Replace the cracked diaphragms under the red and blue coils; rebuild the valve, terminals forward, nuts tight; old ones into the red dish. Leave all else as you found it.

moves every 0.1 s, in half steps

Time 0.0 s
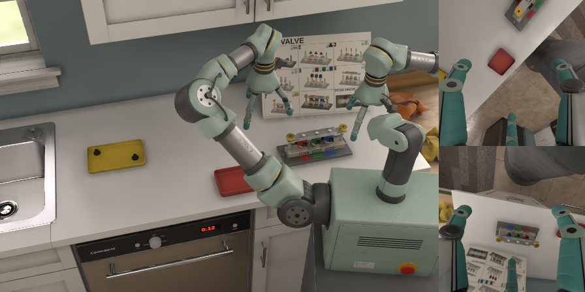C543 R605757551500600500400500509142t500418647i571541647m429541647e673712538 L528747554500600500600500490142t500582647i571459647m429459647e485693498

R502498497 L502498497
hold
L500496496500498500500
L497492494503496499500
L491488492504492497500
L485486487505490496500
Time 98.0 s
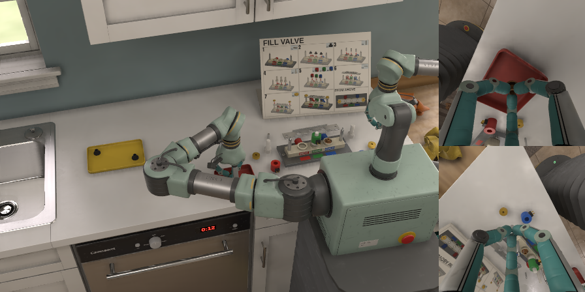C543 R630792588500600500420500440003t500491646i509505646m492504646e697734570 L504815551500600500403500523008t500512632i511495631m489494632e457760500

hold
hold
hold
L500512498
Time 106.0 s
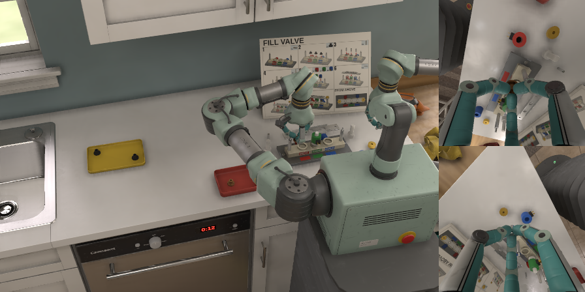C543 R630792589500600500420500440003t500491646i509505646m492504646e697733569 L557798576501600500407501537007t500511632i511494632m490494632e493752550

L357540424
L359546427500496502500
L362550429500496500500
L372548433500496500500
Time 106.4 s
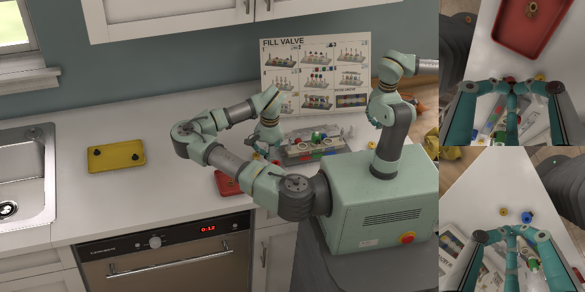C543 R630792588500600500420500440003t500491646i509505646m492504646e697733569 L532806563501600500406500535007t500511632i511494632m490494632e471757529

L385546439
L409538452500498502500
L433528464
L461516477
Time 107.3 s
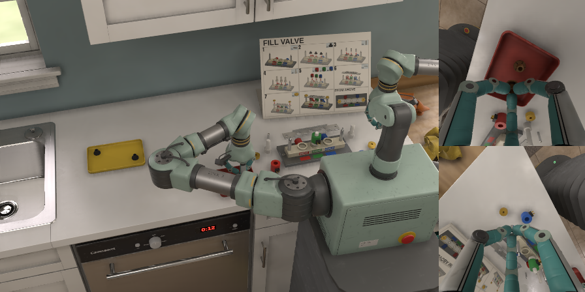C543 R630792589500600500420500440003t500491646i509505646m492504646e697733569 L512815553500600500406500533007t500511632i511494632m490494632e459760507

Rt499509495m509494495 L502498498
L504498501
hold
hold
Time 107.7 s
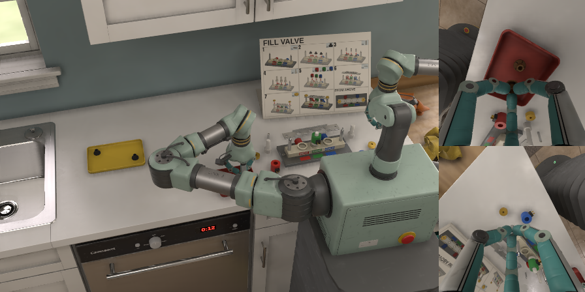C543 R630792588500600500420500440003t500491646i508505646m491504646e697733569 L512815553500600500406500533007t500511632i511494632m490494632e459760507

hold
L502512498
L502526498
L502536498
L502532498
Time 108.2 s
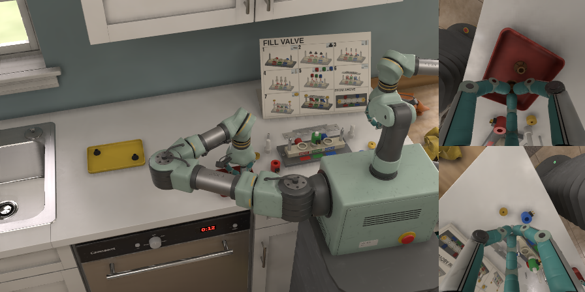C543 R630792588500600500420500440003t500491646i508505646m491504646e697733569 L512819553500600500406500533007t500511632i511494632m490494632e459762507

L500524498
L500516498
hold
hold
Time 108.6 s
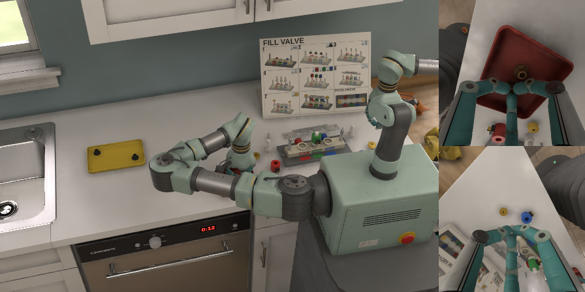C543 R630792588500600500420500440003t500491646i508505646m491504646e697733569 L512823553500600500406500534007t500511632i511494632m490494632e460764507

hold
R504498499 Lt500498499i496502498m504503497
R507498497 Lt500499499i499501499m501501499
R509498495 Lt500501500i501500500m499500500
R511496496 L502496498t500502500i502499500m498499500
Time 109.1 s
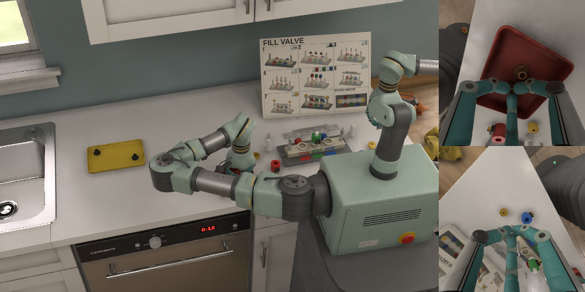C543 R630792588500600500420500440003t500491646i508505646m491504646e698733569 L512823553500600500406500533009t500512632i511494632m489494632e460764507

R513496496 Lt500503500i503498500m498498500
R515496495 L502492498t500504500i503498500m497498500
R515498495 L500476498
R517498495 L494454499500498500500
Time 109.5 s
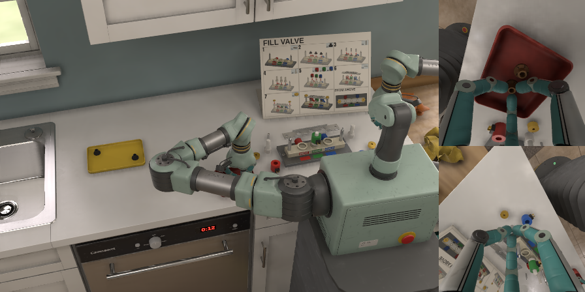C543 R633791588500600500420500440003t500491646i508505646m491504646e700733567 L512821553500600500406500533016t500516632i514492632m486492632e460764507

R519498495 L470434497500496500500t500501500
R519496493t499508496m510494494 L442422496500492500500i501499501
R519496493 L408422494500488500500t500501501m499500500
R519496493 L381426494500486500500
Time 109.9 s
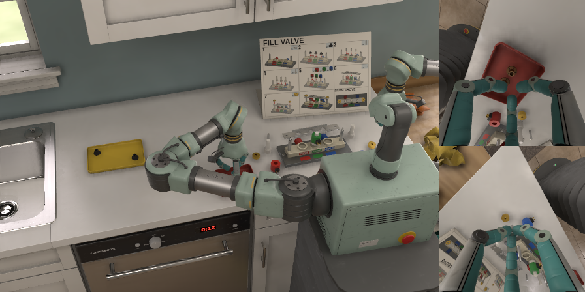C543 R636791587500600500420500440003t500491646i508505646m491504646e703734566 L504809553500600500404500530018t500517632i515492632m485491632e457757501

R521496494 L361436492500484500500
R521496494 L353446493500484500500
R521498496 L349454492500484500500
R519498495 L347460492500484502500
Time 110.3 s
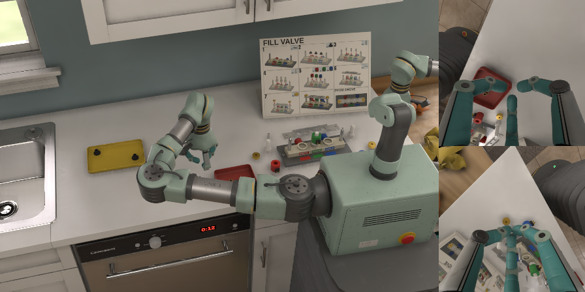C543 R639791587500600500420500440003t500491646i508505646m491504646e706734563 L478800552501600500402501520019t500518633i515491633m484491632e454753487

R517498495 L347464492500484502500
R515498495 L349468492500484502500
R515498496 L361472492500484502500
R515498496 L375476493500486502500
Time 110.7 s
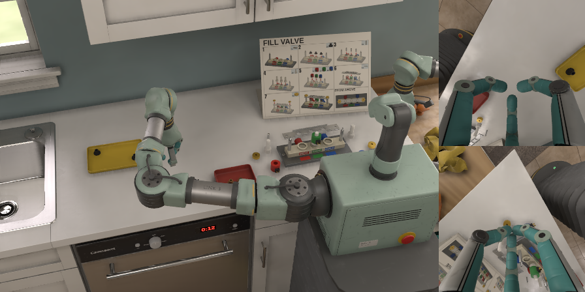C543 R642791586500600500420500440003t500491646i508505646m491504646e708734562 L452794551502600500401502510019t500518633i515491633m484491632e454752482

R513498496 L399480495499488504500
R511498496 L425486497499492504500
L458490499
hold
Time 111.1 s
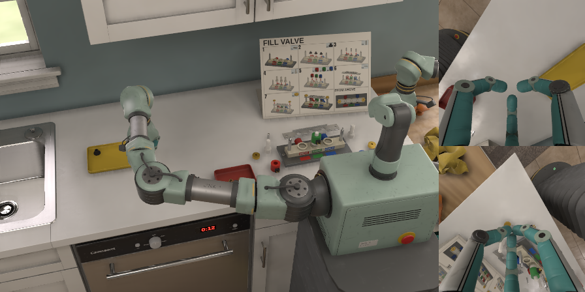C543 R643791586500600500420500440003t500491646i508505646m491504646e709734561 L437792550501600500400501505019t500518633i515491633m484491632e454750484

hold
hold
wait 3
R504498499
hold
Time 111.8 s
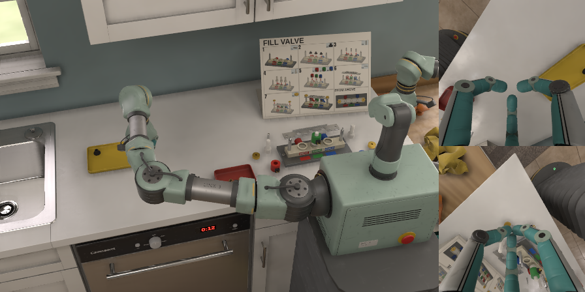C543 R643791586500600500420500440003t500491646i508505646m491504646e709734561 L436792550500600500400500505019t500518633i515491633m484491632e454750485

hold
hold
hold
B500503498
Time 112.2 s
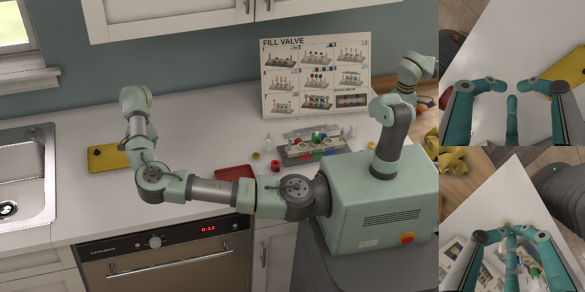C543 R644791586500600500420500440003t500491646i508505646m491504646e709734561 L436792550500600500400500505019t500518633i515491633m484491632e454750485

B499511492
R500498498 B498523483
B497535474
B497545467
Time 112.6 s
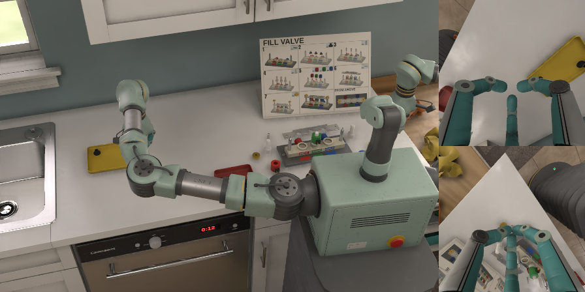C543 R640791580500600500416500445003t500491646i508505646m491504646e705734553 L431791557499600500401500511019t500518633i515491633m484491632e446750489

B497552462
B497556459
B497558457
B497556457
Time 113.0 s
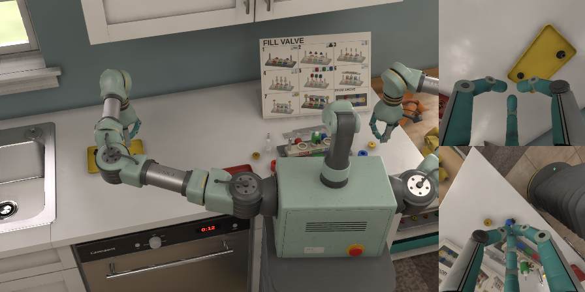C543 R628791570500600500410500456003t500491646i508505646m491504646e690734535 L417792573500600500403500523019t500518633i515491633m484491632e426750503

Rt499508496i491494495m511494494 B497552461
B497546466
B497538472
B498527480
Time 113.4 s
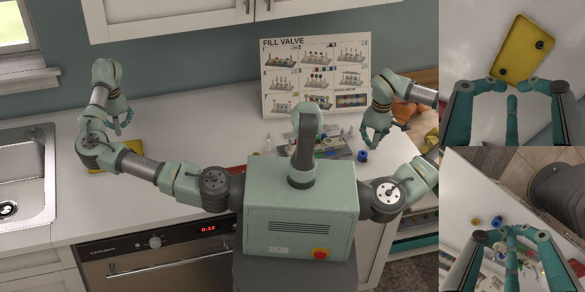C543 R618791562501600500406500465003t500491646i509505646m492505646e677735521 L409792586500600499405500532019t500518633i515491633m484491632e410750517

B499514490
hold
hold
hold
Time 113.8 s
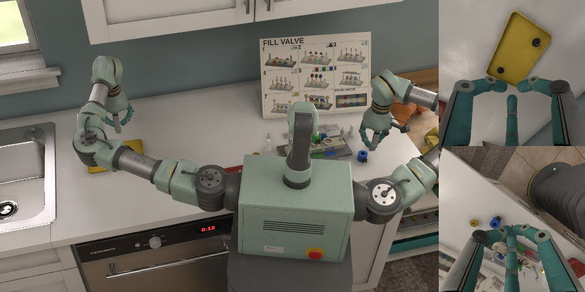C543 R619792562500600500406500466003t500491646i509505646m492505646e674735518 L410791588500600500406500533019t500518633i515491633m484491632e407750520

hold
hold
hold
hold
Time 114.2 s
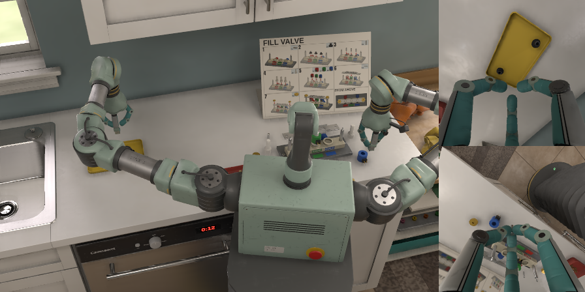C543 R618791562500600500406500466003t500491646i509505646m492505646e674734519 L408792587500600500406500533019t500518633i515491633m484491632e407750519

hold
hold
hold
hold
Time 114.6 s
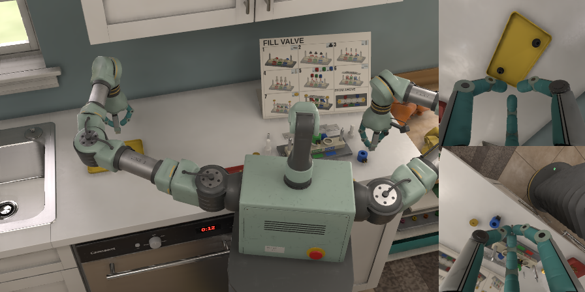C543 R618791562500600500406500466003t500491646i509505646m492505646e674734519 L409792587500600500406500533019t500518633i515491633m484491632e407750519

hold
L484514500
L464532502
L438558503
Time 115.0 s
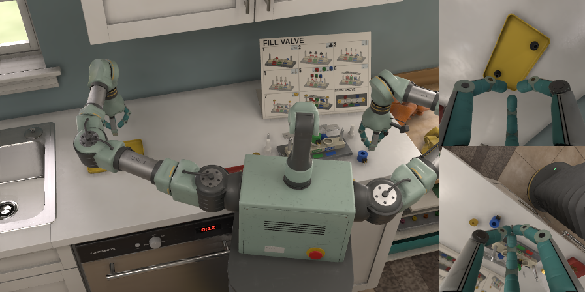C543 R618791562500600500406500466003t500491646i509505646m492505646e674734519 L406794588500600499406500533019t500518633i515491633m484491632e407751519

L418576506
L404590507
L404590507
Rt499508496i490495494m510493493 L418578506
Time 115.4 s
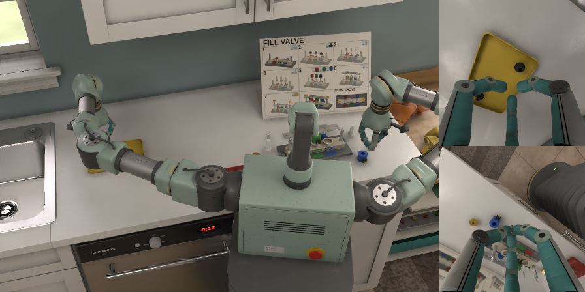C543 R618791562500600500406500466003t500491646i509505646m492505646e674734519 L389811590501600499406501533019t500518633i515491633m484491632e408755522

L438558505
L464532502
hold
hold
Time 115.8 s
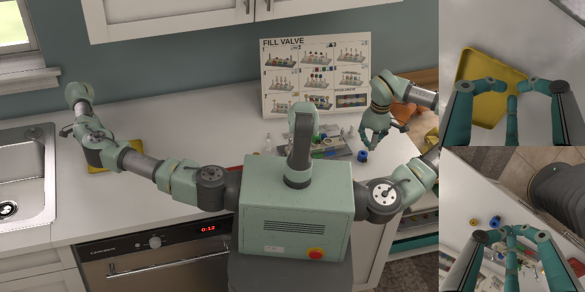C543 R618791562500600500406500466003t500491646i509505646m492504646e674734519 L382817590500600499406500533019t500518633i515491633m484491632e410758526

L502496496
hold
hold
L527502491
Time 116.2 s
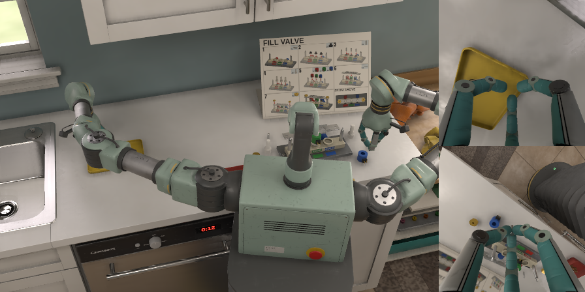C543 R618791562500600500406500466003t500491646i509505646m492504646e674734519 L382817590500600500406500533019t500518633i515491633m484491632e410758525

L548508482
L544514483
L525516487
L509518495
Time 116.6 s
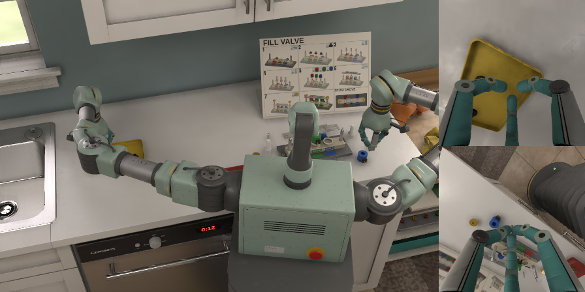C543 R618791562500600500406500466003t500491646i509505646m492504646e674734519 L388820588500600500406500533019t500518633i515491633m484491632e407759520

L504518498
L502512500
hold
hold
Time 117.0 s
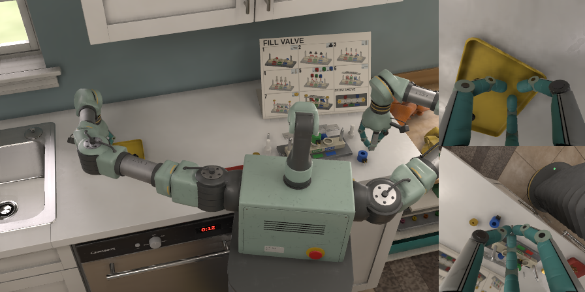C543 R618791562500600500406500466003t500491646i509505646m492504646e674734519 L388823588500600500406500533019t500518633i515491633m484491632e408760520

hold
hold
hold
L502476498
L502460498
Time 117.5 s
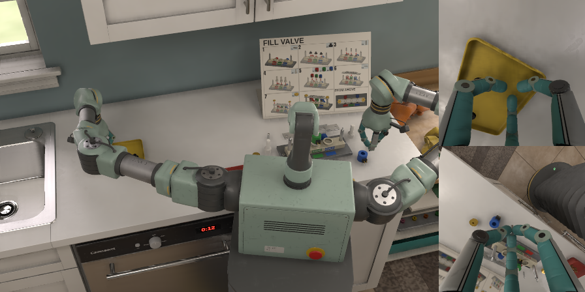C543 R618791562500600500406500466003t500491646i509505646m492504646e674734519 L388821588500600500406500533019t500518633i515491633m484491632e408759520

L502460498
hold
hold
hold
L502496498
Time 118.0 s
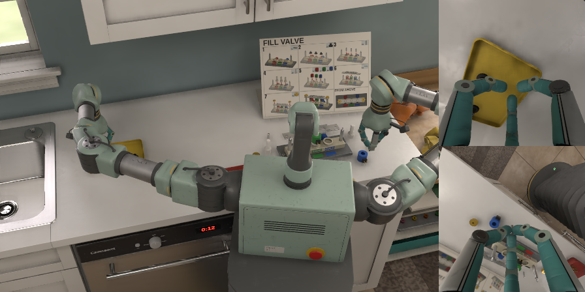C543 R618791562500600500406500466003t500491646i509505646m492504646e674734519 L388818588500600500406500533019t500518633i515491633m484491632e408758520

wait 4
L504496498
hold
hold
L502496496
hold
hold
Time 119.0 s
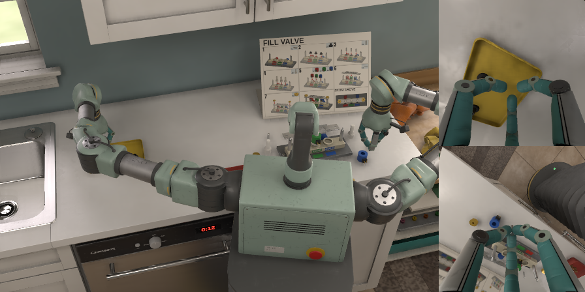C543 R618791562500600500406500466003t500491646i509505646m492504646e674734519 L389818588500600500406500533019t500518633i515491633m484491632e407758520

L527502489
Rt499508496i490494494m510494495 L546508482
L544512481
L525516489
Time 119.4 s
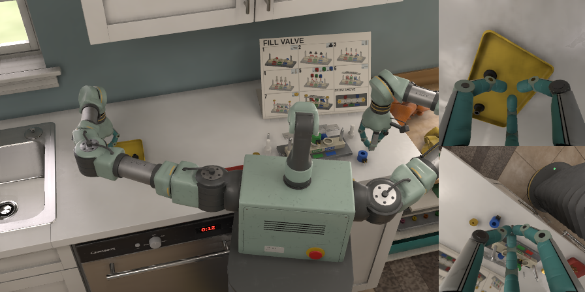C543 R618791562500600500406500466003t500491646i509505646m492504646e674734519 L393819587500600500406500533019t500518633i515491633m484491632e406758517

L509516495
L504518498
L502512498
hold
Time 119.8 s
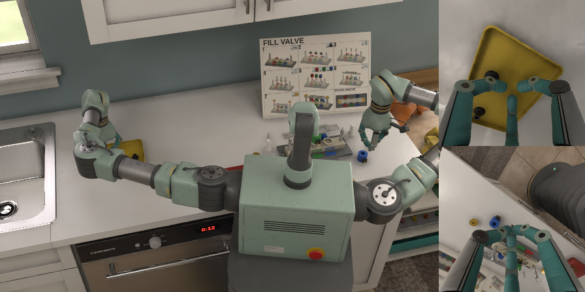C543 R618791562500600500406500466003t500491646i509505646m492504647e674734519 L395822586500600500406500533019t500518633i515492632m484491632e406759516

hold
Li501499501
hold
L500498498
L500480498i502498502
L504462498502500500500
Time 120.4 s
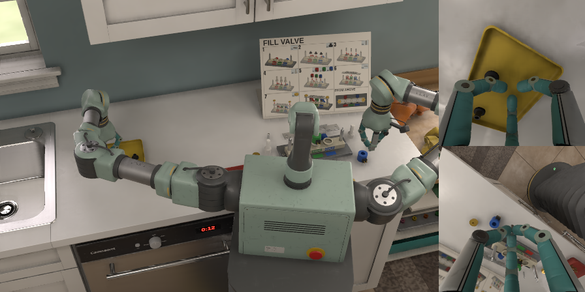C543 R618791562500600500406500466003t500491646i509505646m492504647e674734519 L395822586500600499406500533019t500518633i515491632m484491632e406759517

L514452496i501499501
L532456494
Rt499508496m510493493 L558470493i499500499
L579486491
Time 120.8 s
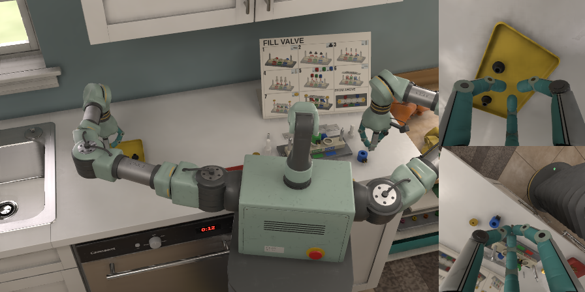C543 R618791562500600500406500466003t500491646i509505646m492504647e674734519 L399815585500600500406500533020t500518633i516490633m484491632e405757515

L593500489
L595508487
L583510490
L565510490
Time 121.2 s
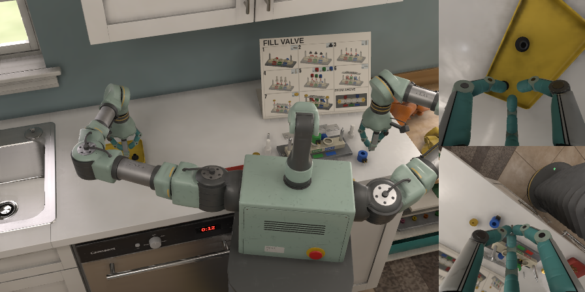C543 R618791562500600500406500466003t500491646i509505646m492504646e674734519 L415816584500600500406500533020t500518633i515490632m484491632e405758514

L539506493
L520502496
hold
hold
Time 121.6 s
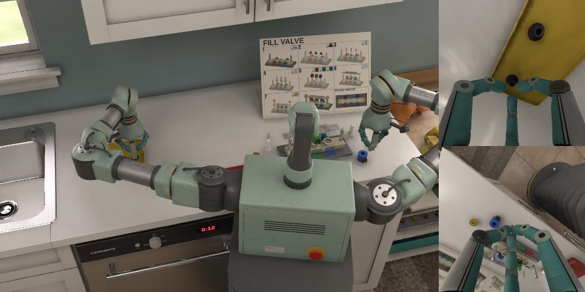C543 R618791562500600500406500466003t500491646i509505646m492504646e674734519 L420817583500600500406500533020t500518633i515490632m484491632e405758514

hold
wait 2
L502508498498500500500
L500520498
L500528498
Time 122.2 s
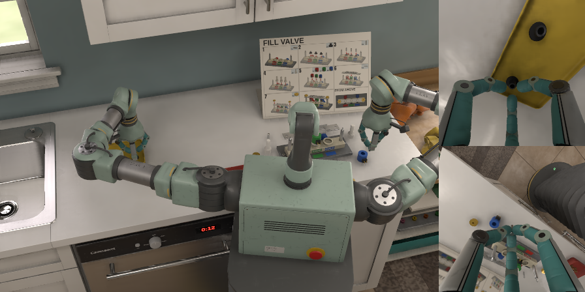C543 R618791562500600500406500466003t500491646i509505646m492504646e674734519 L420819583500600499406500533020t500518633i515490632m484491632e405759515

L500526498
L502516498
hold
hold
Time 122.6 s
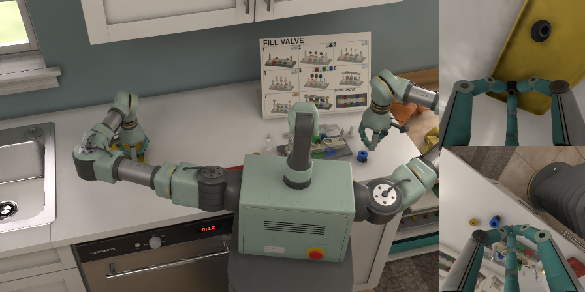C543 R618791562500600500406500466003t500491646i509505646m492504646e674734519 L420823583500600499406500533020t500518633i515490632m484491632e405760515

hold
Lt500496500i497502500m504502500
L502498498t500495500i496503500
Lt500495500m504502500
Lt500495500i496503500m504502500
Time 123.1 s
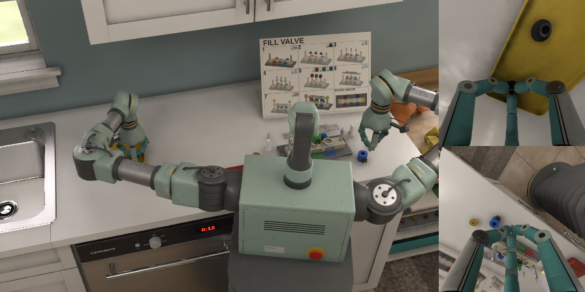C543 R618791562500600500406500466003t500491646i509505646m492504646e674734519 L420823583500600499406500533011t500513633i512493633m488493633e405760515

Lt500495500i496503500m504502500
Lt500499499i499501499m502501499
L502492498t500498497i496502496m504503496
L504486498t500496495i493504494m507504494
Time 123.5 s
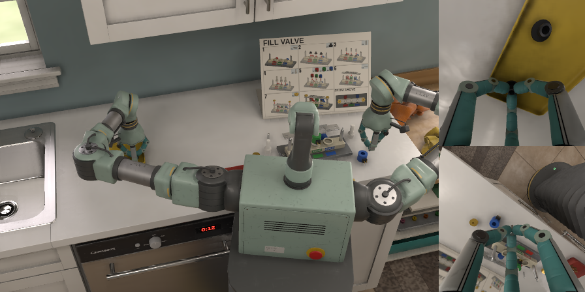C543 R618791562500600500406500466003t500491646i509505646m492504646e674734519 L420823583500600499406500533009t500512633i511493632m489494632e405760515

L514474498
L530462498
L559454501
L589448501500498502500m505504496e512488535
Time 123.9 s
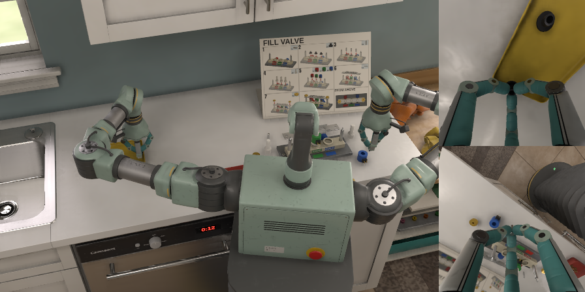C543 R618791562500600500406500466003t500491646i509505646m492504646e674734519 L424818584500600499406500533008t500512632i511494632m490494632e406759516

L619444502500496500500
L641440501500496500500
L653442500500496500500
L657444499500494500500
